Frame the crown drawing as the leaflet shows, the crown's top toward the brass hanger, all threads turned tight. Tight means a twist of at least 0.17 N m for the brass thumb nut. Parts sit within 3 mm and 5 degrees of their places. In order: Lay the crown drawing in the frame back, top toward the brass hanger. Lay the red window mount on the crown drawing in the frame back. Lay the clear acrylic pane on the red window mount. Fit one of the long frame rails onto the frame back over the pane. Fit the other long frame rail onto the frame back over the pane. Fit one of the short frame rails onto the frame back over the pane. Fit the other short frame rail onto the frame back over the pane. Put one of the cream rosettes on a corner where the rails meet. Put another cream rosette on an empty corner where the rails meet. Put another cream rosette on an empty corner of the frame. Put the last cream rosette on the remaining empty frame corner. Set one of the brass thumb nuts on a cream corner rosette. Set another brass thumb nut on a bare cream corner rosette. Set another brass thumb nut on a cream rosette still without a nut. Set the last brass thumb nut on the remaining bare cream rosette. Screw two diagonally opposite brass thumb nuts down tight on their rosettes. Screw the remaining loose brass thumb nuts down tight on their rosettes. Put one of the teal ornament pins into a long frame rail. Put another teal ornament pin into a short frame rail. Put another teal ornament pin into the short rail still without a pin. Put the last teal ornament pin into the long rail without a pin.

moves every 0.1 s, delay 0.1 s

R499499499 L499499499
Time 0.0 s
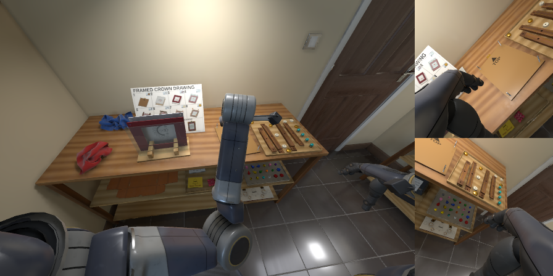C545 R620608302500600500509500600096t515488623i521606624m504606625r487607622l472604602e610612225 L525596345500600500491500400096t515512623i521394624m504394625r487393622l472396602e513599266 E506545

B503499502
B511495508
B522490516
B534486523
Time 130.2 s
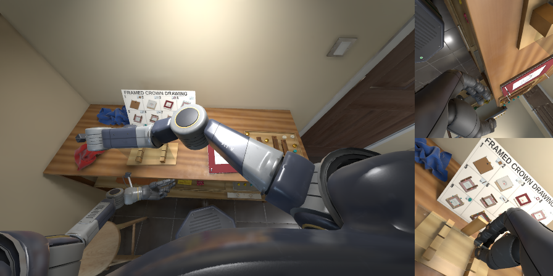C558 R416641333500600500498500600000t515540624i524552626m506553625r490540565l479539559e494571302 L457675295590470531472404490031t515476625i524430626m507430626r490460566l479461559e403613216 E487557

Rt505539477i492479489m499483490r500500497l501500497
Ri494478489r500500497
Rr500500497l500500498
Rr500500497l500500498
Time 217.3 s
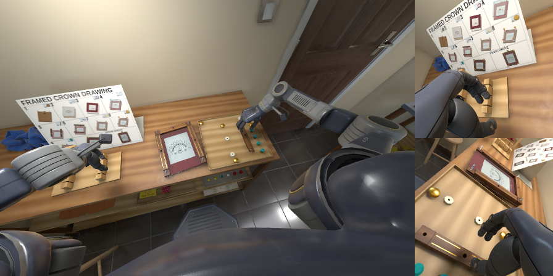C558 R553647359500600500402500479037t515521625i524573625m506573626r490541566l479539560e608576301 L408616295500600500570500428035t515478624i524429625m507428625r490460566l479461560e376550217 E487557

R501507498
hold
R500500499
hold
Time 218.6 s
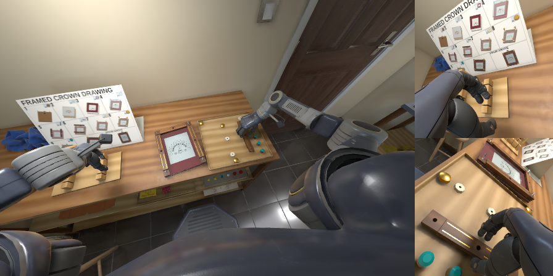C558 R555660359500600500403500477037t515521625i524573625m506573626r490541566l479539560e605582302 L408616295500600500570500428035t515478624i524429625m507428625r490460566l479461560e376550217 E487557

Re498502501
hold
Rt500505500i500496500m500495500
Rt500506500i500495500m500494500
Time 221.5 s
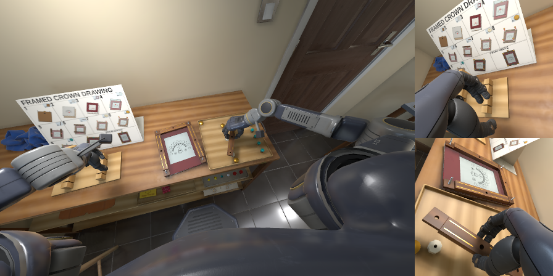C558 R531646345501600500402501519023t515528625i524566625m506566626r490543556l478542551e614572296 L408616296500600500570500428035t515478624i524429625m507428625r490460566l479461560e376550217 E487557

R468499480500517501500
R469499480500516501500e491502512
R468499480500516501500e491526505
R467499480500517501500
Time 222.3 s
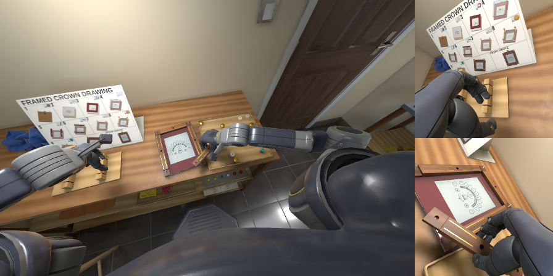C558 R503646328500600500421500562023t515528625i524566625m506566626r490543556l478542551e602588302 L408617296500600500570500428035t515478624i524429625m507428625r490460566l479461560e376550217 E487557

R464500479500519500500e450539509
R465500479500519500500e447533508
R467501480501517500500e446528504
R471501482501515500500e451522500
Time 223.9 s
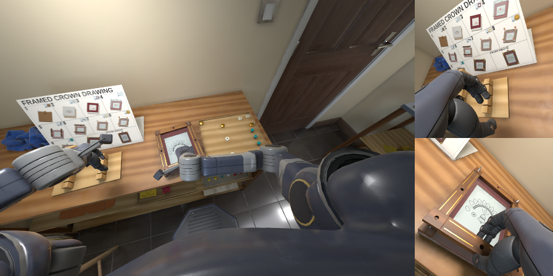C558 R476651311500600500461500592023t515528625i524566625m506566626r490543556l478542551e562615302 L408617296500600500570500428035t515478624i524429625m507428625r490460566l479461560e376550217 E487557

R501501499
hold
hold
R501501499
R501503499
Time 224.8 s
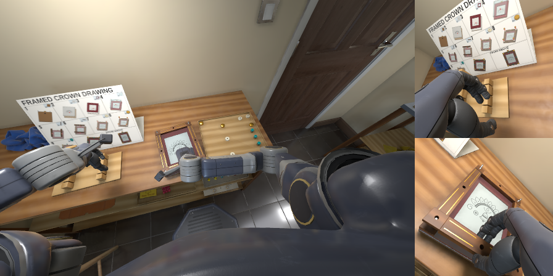C558 R475653311500600500461500592023t515528625i524566625m506566626r490543556l478542551e563616301 L408617296500600500570500428035t515478624i524429625m507428625r490460566l479461560e376550217 E487557

hold
hold
hold
R502503499501499501500
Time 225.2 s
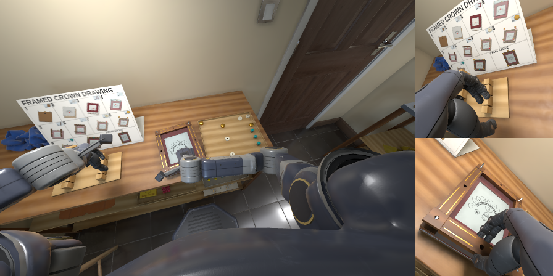C558 R475654311500600500461500592023t515528625i524566625m506566626r490543556l478542551e563616301 L408617296500600500570500428035t515478624i524429625m507428625r490460566l479461560e376550217 E487557

R502506499
R501507499
R501507499
R501506499
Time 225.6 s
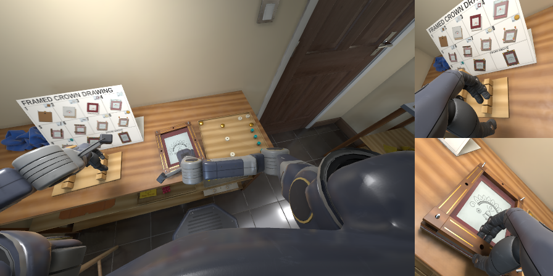C558 R476657311499600501460499592023t515528625i524566625m506566626r490543556l478542551e564617300 L408617296500600500570500428035t515478624i524429625m507428625r490460566l479461560e376550217 E487557

R501504499
R501502499
hold
hold
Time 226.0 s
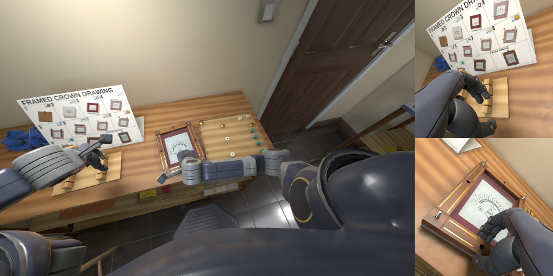C558 R476659311499600501461499592023t515528625i524566625m506566626r490543556l478542551e564617299 L408617296500600500570500428035t515478624i524429625m507428625r490460566l479461560e376550217 E487557

Rt501514496i499493498m500493497
Rt500505499i500498499m500498499
Rt500499500i500501500m500501500
Rt500498500i500502500m500502500
Rt500497500i500503500m500503500
Rt500496500i500504500m500504500
Rt500494500i500505500m500506500r500500503l500500503
Rt500496500m500504500r500499504l500499503
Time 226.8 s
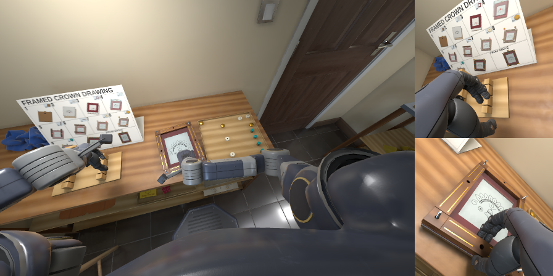C558 R476659311499600501460499592030t515524625i524570625m506569626r490543556l478542551e564617300 L408617296500600500570500428035t515478624i524429625m507428625r490460566l479461560e376550217 E487557

Rr500498507l501498506
Rr500499504l500499503
R501499500r500500504e499498504
R501493500r500500502l500500502
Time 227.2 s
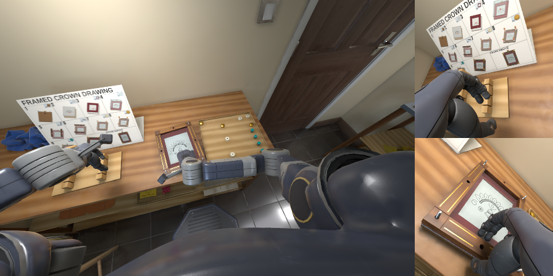C558 R476659311499600501460499592038t515521625i524573625m506573626r490541562l479540556e564617300 L408617296500600500570500428035t515478624i524429625m507428625r490460566l479461560e376550217 E487557

R501486499r500500502
R501479499r500500502
R501476499r500500502l500500502
R501478500
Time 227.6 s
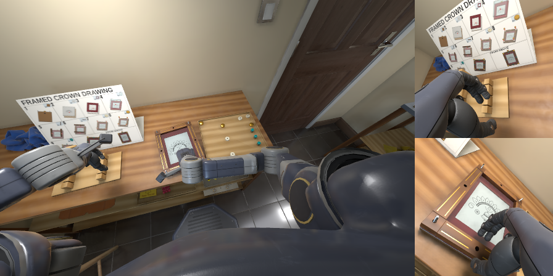C558 R476653311499600501460499592038t515520625i524573625m506573626r490541565l478540558e563616301 L408617296500600500570500428035t515478624i524429625m507428625r490460566l479461560e376550217 E487557

R501481499r500499501
R501485500l501499501e495495507
R501489499
hold
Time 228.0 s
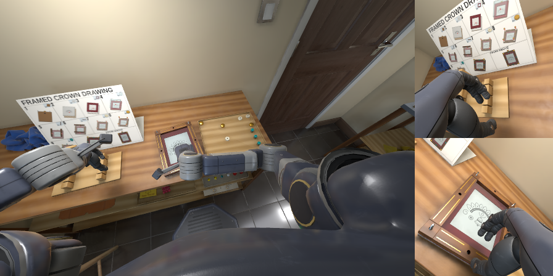C558 R476645311499600501460499592038t515520625i524573625m506573626r490540566l478540559e561614304 L408617296500600500570500428035t515478624i524429625m507428625r490460566l479461560e376550217 E487557

R501498499
hold
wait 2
Rt500497500i499505501m500496497
Rt500487502i497515502m499482487
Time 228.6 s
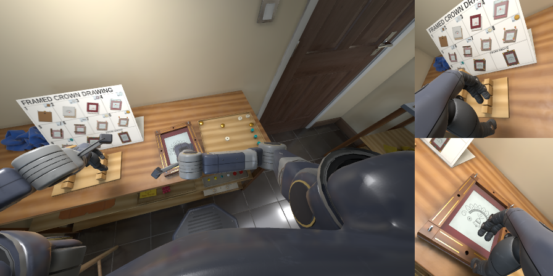C558 R476643311499600501460499592038t515520625i524573625m506573626r490540566l479539560e561614304 L408617296500600500570500428035t515478624i524429625m507428625r490460566l479461560e376550217 E487557

Rt500476500i496526500m499473469
Rt500472498i495526497m500475460
Rt500479497i494518496m501487466
hold
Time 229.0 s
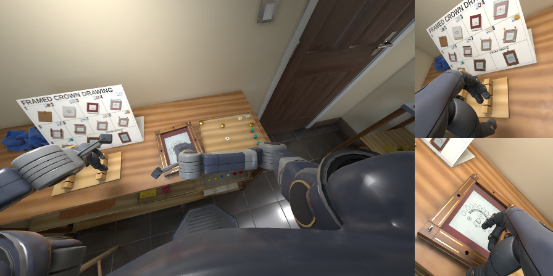C558 R476644311499600501460499592057t515499625i520597626m505546597r490540566l479539560e561614304 L408617296500600500570500428035t515478624i524429625m507428625r490460566l479461560e376550217 E487557

Rm501499492
Rm500500495
Rm500501496
R506500503500499500500t500508501i499485502
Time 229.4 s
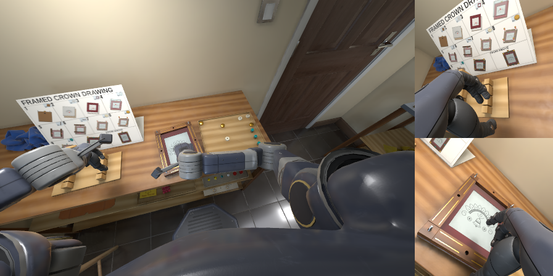C558 R476644311499600501460499592071t515488623i516606624m506543577r490540566l479539560e561614304 L408617296500600500570500428035t515478624i524429625m507428625r490460566l479461560e376550217 E487557

R513502509500496500500t500511501i499482497
R524503518500492500500t500513501i499484496
R534504526500488500500t500511498i500487486e552483497
R541506530500486500500t500511492i501489486e560475495
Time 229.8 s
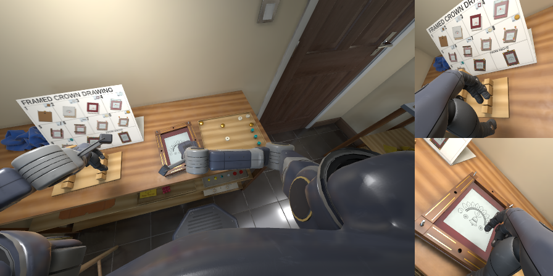C558 R481644315499600501455499589052t515498624i515588622m506544574r490540566l479539560e570613304 L408617296500600500570500428035t515478624i524429625m507428625r490460566l479461560e377550217 E487557

R544507532500485500500t501514483i502489488e560469491
R544506532500484500500i501497495
R544505533499484499500t501510489i501498499
R544504533499485499500t499499501i500497499
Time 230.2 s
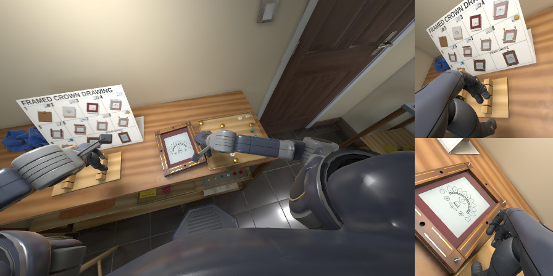C558 R498647329499600500436499577030t516514611i516575608m506544574r490540566l479539560e594600301 L408617296500600500569500428035t515478624i524429625m507428625r490460566l479461560e376550217 E487557

R544503533500485500500t499502503i501493499m500500498r500500498l500501498
R542504531500485501500t500503499i500498500m500500501r499500500l500501500e523448503
R540506530500485501500t501506496i500499500m500500499r500500499l500500499e513454506
R534507527500488500500t501499497i500502501m500500501r500500501l500500501
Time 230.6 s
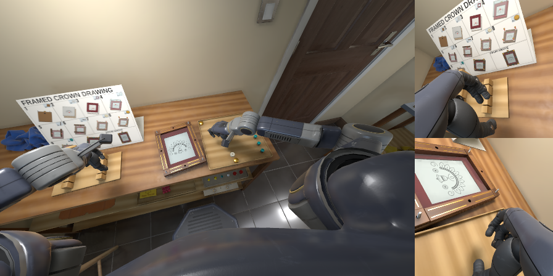C558 R517649344500600500420500560025t515517610i517571607m506544573r490540565l479539559e608579300 L408617296500600500570500428035t515478624i524429625m507428625r490460566l479461560e376550217 E487557

R526509521500490500500t501501498
R516510512500493500500
R507510504t500502500
R502508500
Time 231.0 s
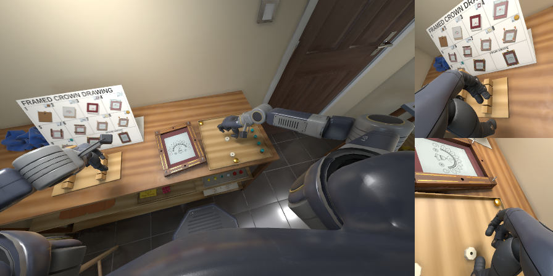C558 R529654354500600500412500548023t517520606i517572608m506544574r490540566l479539560e610574300 L408617295500600500570500428035t515478624i524429625m507428625r490460566l479461560e376550217 E487557

Re499501501
hold
hold
hold
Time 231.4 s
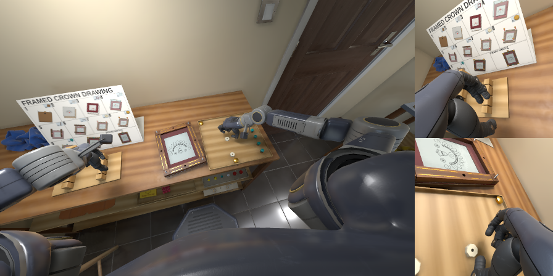C558 R529656354500600500412500547022t517521607i517572608m506544574r490540566l479539560e610575300 L408617295500600500570500428035t515478624i524429625m507428625r490460566l479461560e376550217 E487557

R500506499
R501513499501499501500
R501516499
R501516499
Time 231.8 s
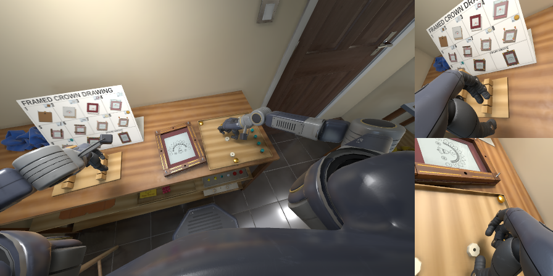C558 R529659354500600500412500547022t517521607i517572608m506544574r490540566l479539560e609578299 L408617295500600500570500428035t515478624i524429625m507428625r490460566l479461560e376550217 E487557

R500515499e495507503
R500514499
R500511499
R500507500500500500500
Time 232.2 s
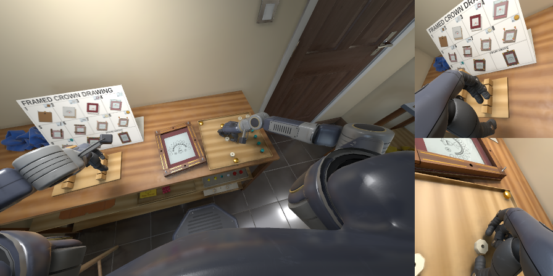C558 R529666354499600500411499546022t517521607i517572608m506544574r490540566l479539560e608582299 L408617295500600500570500428035t515478624i524429625m507428625r490460566l479461560e376550217 E487557

hold
R501502499i499501500
Rt500504500i500496501
Rt500505500
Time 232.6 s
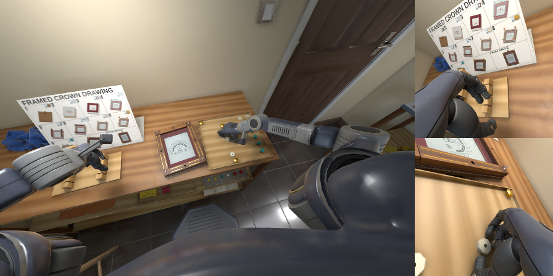C558 R529667355499600501411499546022t516521606i517572607m506544574r490540566l479539560e607583299 L408617296500600500570500428035t515478624i524429625m507428625r490460566l479461560e376550217 E487557

Rt501505500
Ri501495500
Rt501502500
Rt500502500i500495500
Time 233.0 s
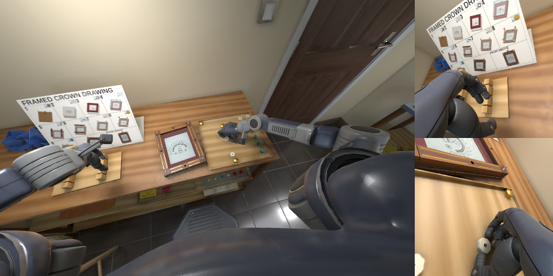C558 R529667355499600501411499546015t517526606i517567607m506544574r490540566l479539560e607583299 L408617296500600500570500428035t515478624i524429625m507428625r490460566l479461560e376550217 E487557

Rt500502501i500496501
Rt500499500i500500501
Rt500501499i500499499m500500498r500500498l500500499
Ri500499499m500500497r500500497l500500497
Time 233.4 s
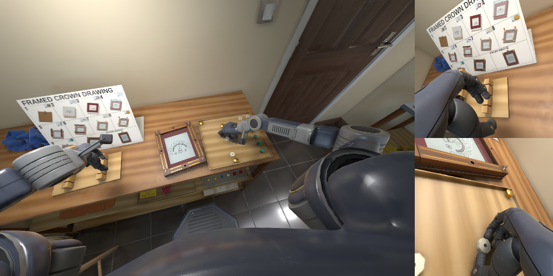C558 R529667355499600501411499546013t517526606i518565607m506544574r490540566l479539560e607583299 L408617296500600500570500428035t515478624i524429625m507428625r490460566l479461560e376550217 E487557

Rt500503499i500497499m500500497
Ri500497500m500500497r500500497
Rt500502500m500500497r500500497l501501498
Rm500500497l501501498
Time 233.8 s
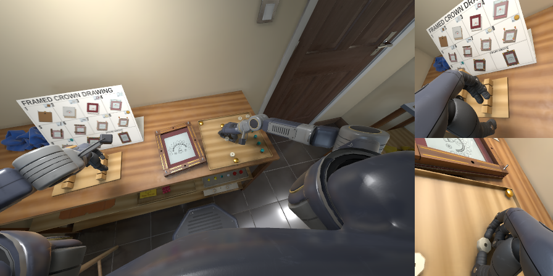C558 R529667355499600501411499546011t517528605i518565607m506544570r490540563l478539557e607583299 L408617296500600500570500428035t515478624i524429625m507428625r490460566l479461560e376550217 E487557

hold
R501500499m500500497r500501498l500500498
R500491499
R498481499
R487474500
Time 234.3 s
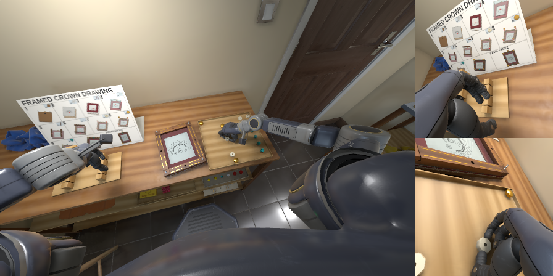C558 R529666354499600500411499546011t517528606i518565608m506544566r490541560l479540554e608582299 L408617296500600500570500428035t515478624i524429625m507428625r490460566l479461560e376550217 E487557

R474473500e491480521
R461475501e482481529
R452478502e474486532
R448482502e468492532
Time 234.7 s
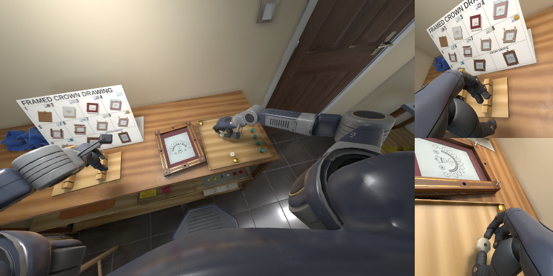C558 R521656355500600500411499546011t517528606i518565608m506544566r490541559l479540554e604574307 L408617296500600500570500428035t515478624i524429625m507428625r490460566l479461560e376550217 E487557

R447487502e462497531
R446492503e459502528
R445497503e455505525
R445499502e454506521
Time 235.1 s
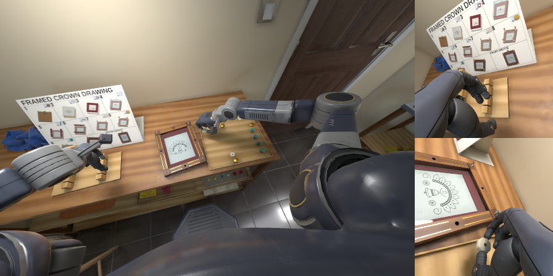C558 R496649356500600500411500546011t517528606i518565608m506544566r490541559l479540554e589572320 L408616295500600500570500428035t515478624i524429625m507428625r490460566l479461560e376550217 E487557

R445499502e451505518
R446499502e449505515
R445499503e447504511
R446499503e446504507
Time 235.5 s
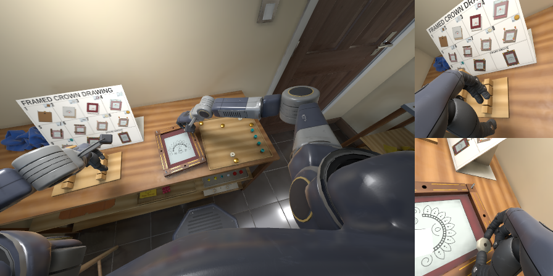C558 R471649357500600500411500546011t517528606i518565608m506544566r490541559l479540554e567574327 L408617295500600500570500428035t515478624i524429625m507428625r490460566l479461560e376550217 E487557

R447500503e446504502
R449500502e446504498
R452500502
R460500502
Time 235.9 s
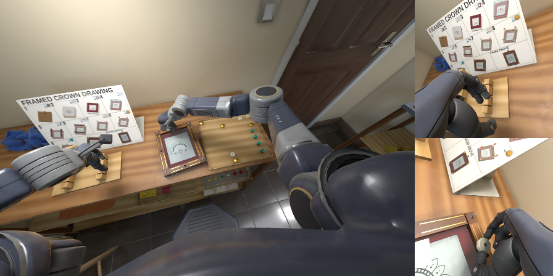C558 R448650358500600499411500546011t517528606i518565608m506544566r490541559l479540554e544576328 L408617295500600500570500428035t515478624i524429625m507428625r490460566l479461560e377550217 E487557

R469500502
R480500501
R489500500
R496499500
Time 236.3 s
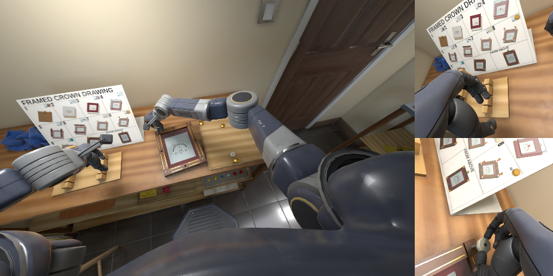C558 R433650358500600500411500546011t517528606i518565608m506544566r490541559l479540554e529578324 L408617295500600500570500428035t515478624i524429625m507428625r490460566l479461560e377550217 E487557

hold
hold
hold
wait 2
R501498500500501500500
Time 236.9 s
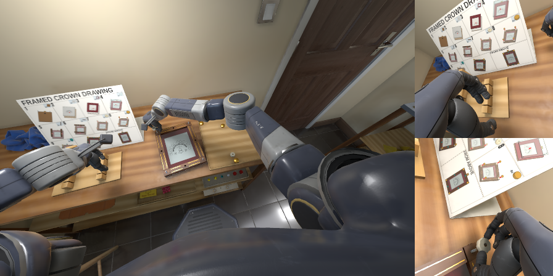C558 R431650359500600500411500546011t517528606i518565608m506544566r490541559l479540554e527578324 L408617295500600500570500428035t515478624i524429625m507428625r490460566l479461560e377550217 E487557

hold
R502499499
hold
hold
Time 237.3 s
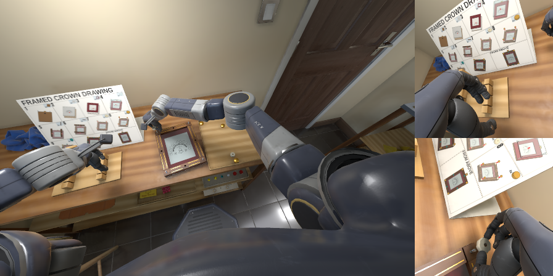C558 R432650359500600500412500547011t517528606i518565608m506544566r490541559l479540554e527578324 L408617295500600500570500428035t515478624i524429625m507428625r490460566l479461560e377550217 E487557

R502506499i501496498r500501499
R503513499
R502514498
R502511499
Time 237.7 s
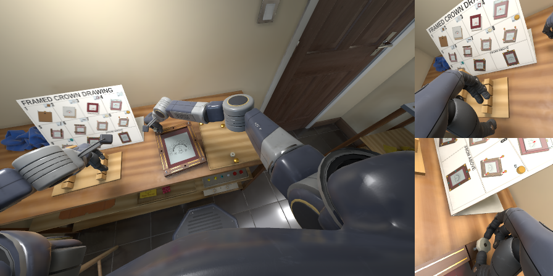C558 R432654359500600500412500547011t517528606i518564607m506544566r490542559l479540554e527579323 L408617295500600500570500428035t515478624i524429625m507428625r490460566l479461560e377550217 E487557

R502510499
R501509499
R501508499
R501507499
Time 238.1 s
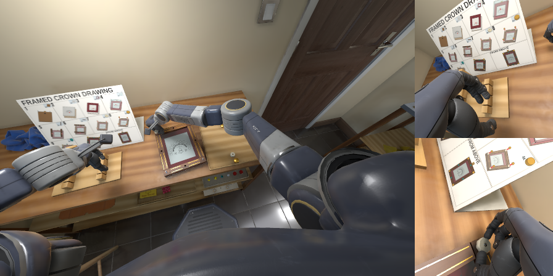C558 R432658359500600500412500547011t517528606i518564607m506544566r490542559l479540554e526582321 L408617295500600500570500428035t515478624i524429625m507428625r490460566l479461560e377550217 E487557

hold
hold
hold
R502499499t499500500i500497499
Rt499500500i500499500
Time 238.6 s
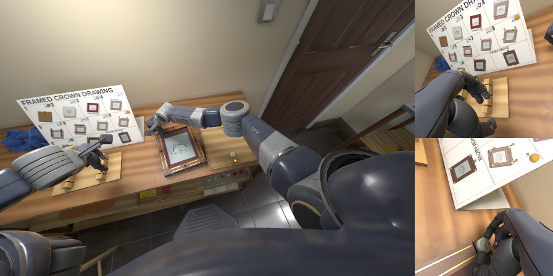C558 R432660359500600500412500547011t517528606i518564607m506544566r490542559l479540554e525584321 L408617295500600500570500428035t515478624i524429625m507428625r490460566l479461560e377550217 E487557

Rt500499500i500501500
Rt500498500i500502500
Rt500496500i500503500
Rt500496500i500504500
